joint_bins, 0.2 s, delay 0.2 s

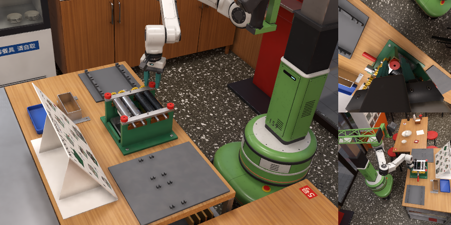R joints 69 98 -110 139 80 -71 -157, 694 -75 973, 0 0 -100, -74 67 0, 36. Torso joints 470. Base. Camera 1356 1221 1953, -40 -68 -61, -89 46 6

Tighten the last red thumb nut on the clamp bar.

128 128 128 128 128 128 128 53 128 128 128 128
